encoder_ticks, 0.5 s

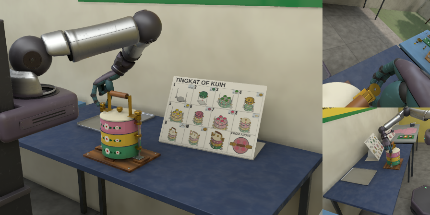R joints 30 79 67 85 145 -68 99, 472 153 208, -15 -8 -99, -47 88 0, 19, tips 15 30 124, 23 63 126, 6 65 125, -10 43 56, -22 42 51. Torso joints 835. Base. Camera -583 -958 659, 75 58 -30, 61 -79 -1
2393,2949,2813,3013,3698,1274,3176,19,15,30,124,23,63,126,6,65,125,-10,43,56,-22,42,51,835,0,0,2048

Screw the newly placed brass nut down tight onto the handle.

2340,2960,2817,2958,3680,1173,3082,28,14,25,124,23,68,126,6,69,125,-10,43,55,-22,42,50,835,0,0,2048
